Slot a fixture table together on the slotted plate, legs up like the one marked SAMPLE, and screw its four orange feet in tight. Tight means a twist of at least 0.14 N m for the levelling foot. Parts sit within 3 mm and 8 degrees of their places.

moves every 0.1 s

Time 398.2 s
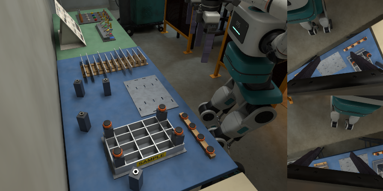C540 R569607514500600500499500400128e592553584 L565603434500600500499500400128e615548379

hold
B504500499
B513500495
B526500490
B539499485
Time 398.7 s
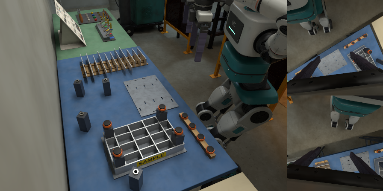C540 R564607515500600500497500400128e588553585 L559602435499600500497500400128e608548380

B549499481
B556499479
B560499477
B561499476
B560499477
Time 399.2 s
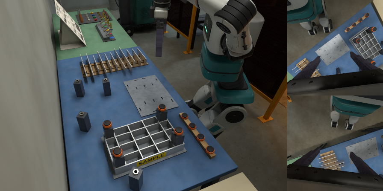C540 R531607526500600500488500401128e565553592 L519603447500600500488500401128e568548387

B555499479
B548499481
B539499485
B528499489
B515500494
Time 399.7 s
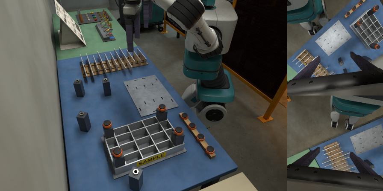C540 R511608535501600500482500402128e547553599 L494603457500600500482500402128e536548394

B504500500
B500500510
B501500523
B503500535
L499501499 B504500546
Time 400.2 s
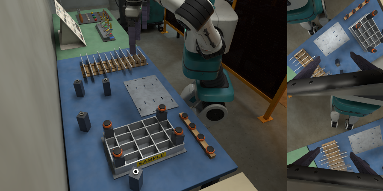C540 R508607528500600500490500401128e539553596 L497603448500600500490500400128e541548391

R500500499 L501500499 B504500555
B504500563
R500500499 L500500499 B505501569
L500500499 B506501573
B506500574
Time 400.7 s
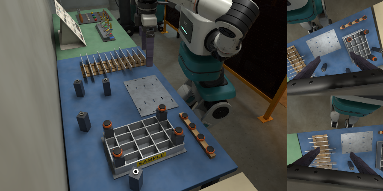C540 R501607506500600500513500401128e514553579 L509603427500600500513500401128e567548380

B505500574
B504500572
B504500568
B504500562
B504501554
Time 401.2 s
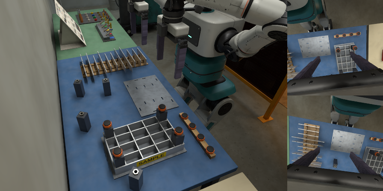C540 R500607479500600500541500409128e493553554 L530603405500600500541500409128e597548377

B503501544
B503500532
R500500501 L499500501 B502499520
B500500509
R499500501 L499500501
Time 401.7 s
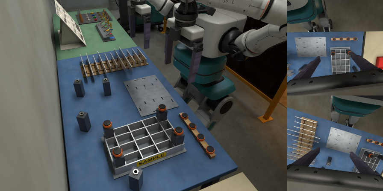C540 R501607470500600500549500413128e486553543 L537603399500600500549500413128e609548378

hold
hold
hold
hold
hold
R497491506500504500460
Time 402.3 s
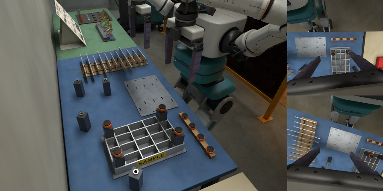C540 R501607470500600500549500413128e486553543 L538603399500600500549500413128e608548378

R493486513500510500460
R487502523500519500460
R482523532500527500500
R479532537500529500460e498515541
R479533537500529500460e500516541
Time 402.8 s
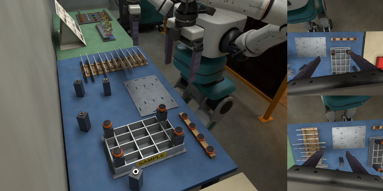C540 R493613484500600500512500401085e486557558 L538603399500600500549500413128e609548378

R480533536500529500460e501519539
R480533536500529500460e503521537
R480533536501529500500e505522536
R480533537501529500500e507523534
R479533537500529500500e509525533
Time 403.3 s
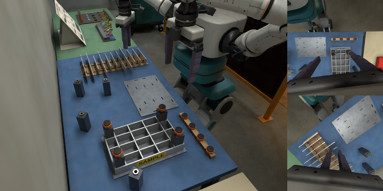C540 R483629502500600500462500408024e488569579 L538603399500600500549500413128e609548378

R479532536500529500500
R480532536501529500500
R480533536501529501500
R480534536501529501500
R481535533500526500500
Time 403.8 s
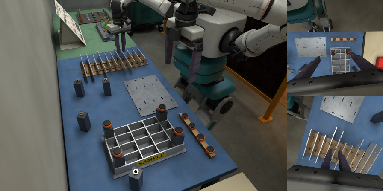C540 R470650524500600500415500448024e494584595 L538603399500600500549500413128e609548378

R487535523500518500500
R494534512501509501500
R498525504501503501500
R500515500
R500508499
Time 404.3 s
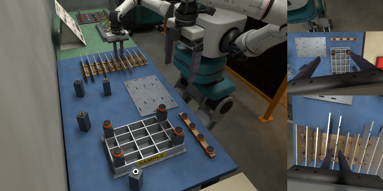C540 R466665531500600500407500464024e497590599 L538603399500600500549500413128e608548378

R500505500
hold
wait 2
R500499500500500500475
hold
hold
